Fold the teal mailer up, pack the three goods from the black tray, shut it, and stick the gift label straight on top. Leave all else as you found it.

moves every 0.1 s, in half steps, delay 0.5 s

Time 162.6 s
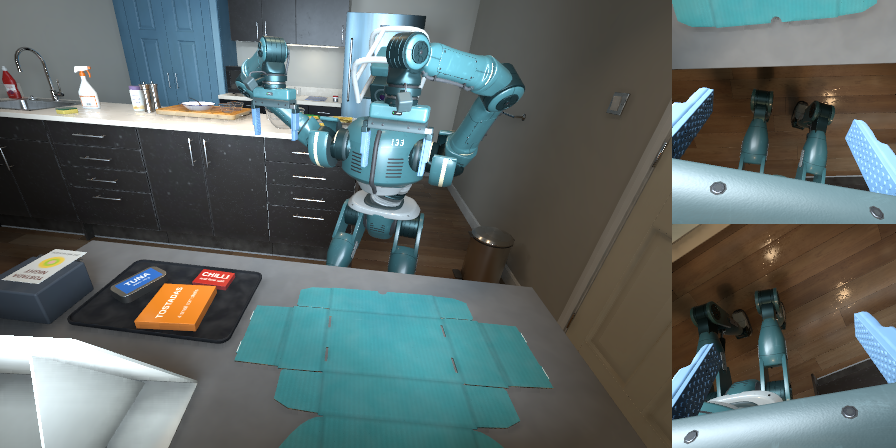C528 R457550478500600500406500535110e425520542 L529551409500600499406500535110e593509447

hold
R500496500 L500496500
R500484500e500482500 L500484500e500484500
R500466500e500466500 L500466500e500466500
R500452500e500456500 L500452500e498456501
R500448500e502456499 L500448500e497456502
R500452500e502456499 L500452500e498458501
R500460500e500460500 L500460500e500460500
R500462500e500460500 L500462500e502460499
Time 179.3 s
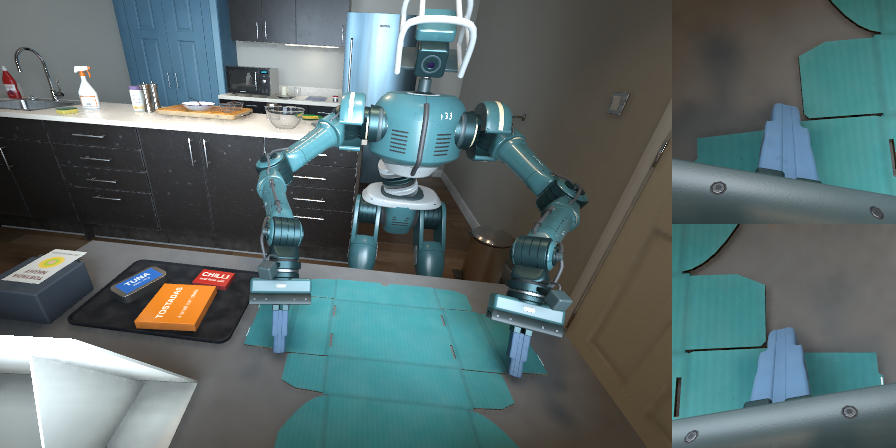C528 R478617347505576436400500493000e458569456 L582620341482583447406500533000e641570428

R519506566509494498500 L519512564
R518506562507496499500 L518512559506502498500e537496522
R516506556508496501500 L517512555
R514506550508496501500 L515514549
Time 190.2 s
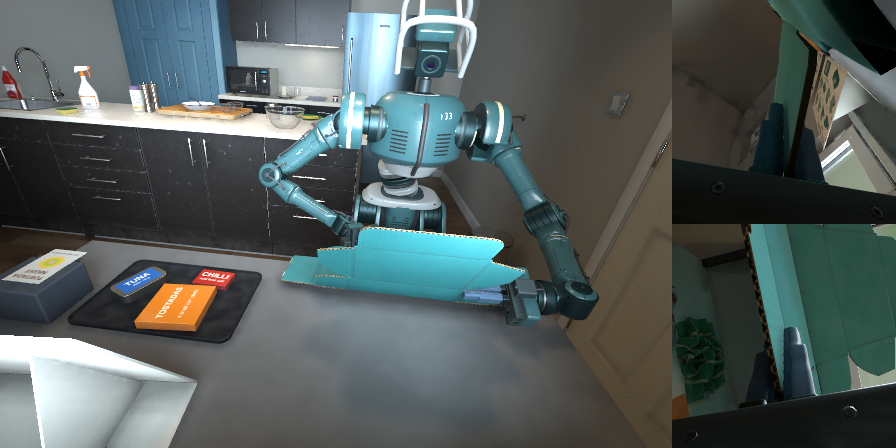C528 R528621429535499406500400501003e447591510 L568604378401504511492542410004e646591442

L501518540432496487500
L499520534442494487500
L497514522464496490500
L496506508494500495500
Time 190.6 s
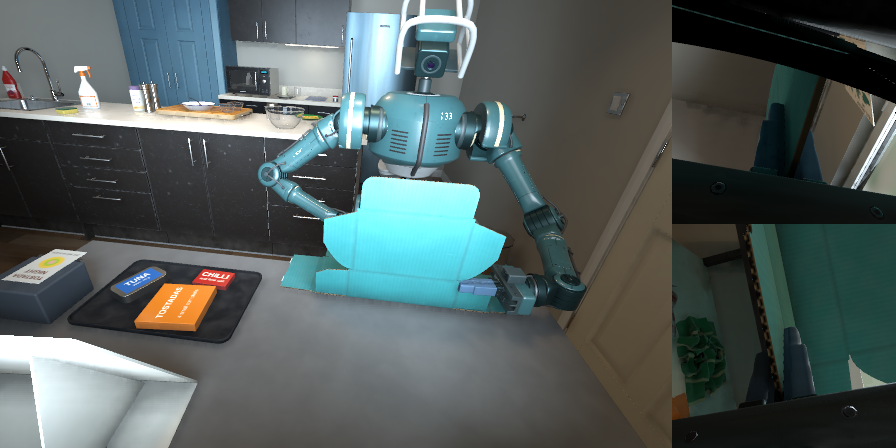C528 R528620428535501406500400499003e447591510 L569605385400504508492495400003e652596450

L493498485537506502500
L491490466577508508500e468478446
L489488453599506507500e460470435
L489496447608504502500e454470437
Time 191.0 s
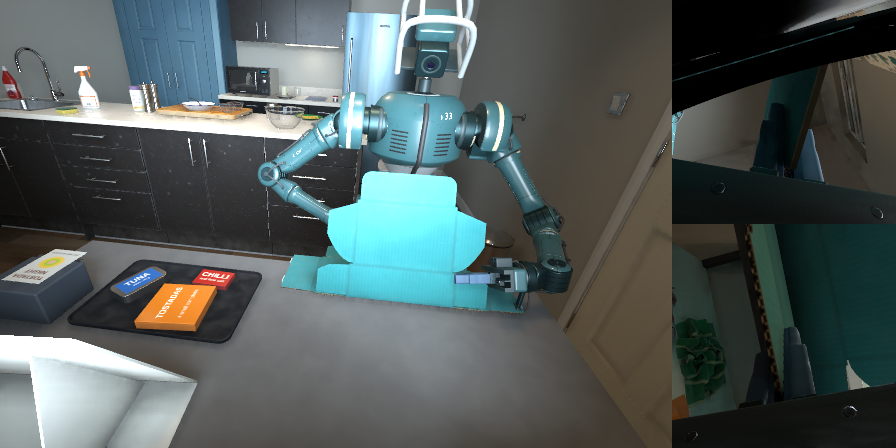C528 R528620428536500407499400500003e446590510 L569607393401512501493449415003e658599459

L489508447610502498500e447470442
L490516452602500497500
L492514473564500498500
L495508494
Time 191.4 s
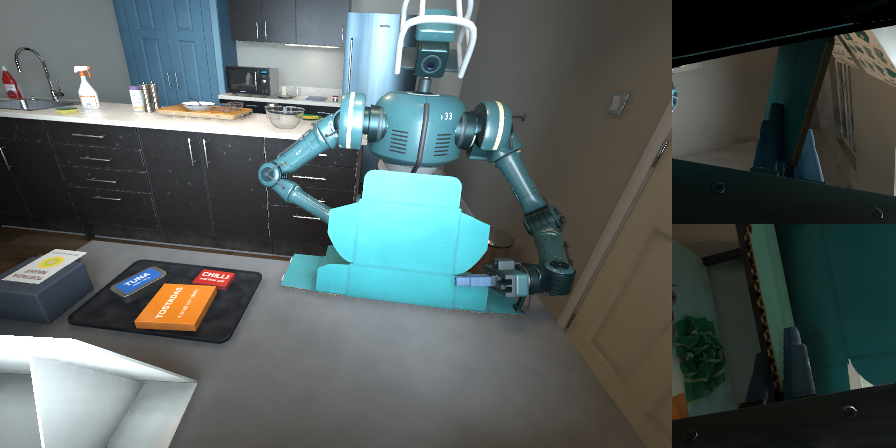C528 R528620428535501406500400500003e447591510 L569606389401511505492469405003e655597454

hold
L496502505502498503500
hold
hold
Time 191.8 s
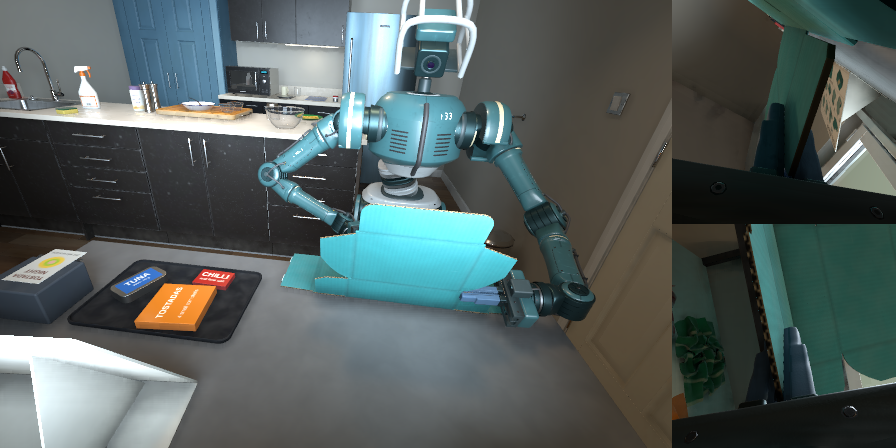C528 R528620428535500406500400500003e447591510 L568606379401507512491535407003e645590441

L495502504502500503511
hold
hold
hold
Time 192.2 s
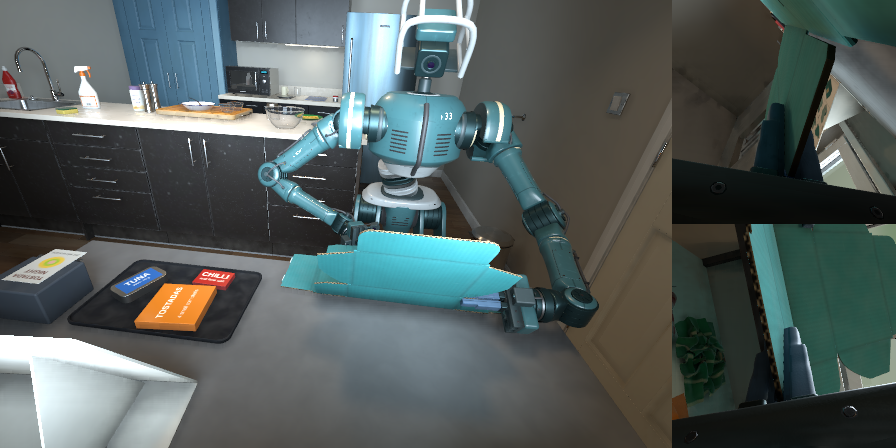C528 R528620428536500407500400500003e447591510 L568608376401506512493552415003e644589439

L507500499
L533500497
R499498498503500500500 L561500493
R498498497522502498500e493492511 L565500492500502497500
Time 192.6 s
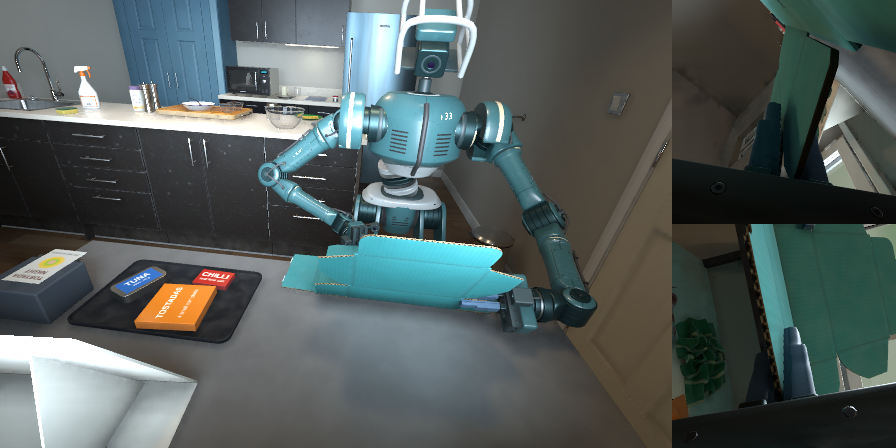C528 R528620428536500407500400500003e447591510 L567608377401506513492552415013e643589440

R496498495542502495500 L556500494
R496498498551502493500 L548498496
R499498498552500495500 L549498495499500498500
R499500498555500495500 L546500494499502498500
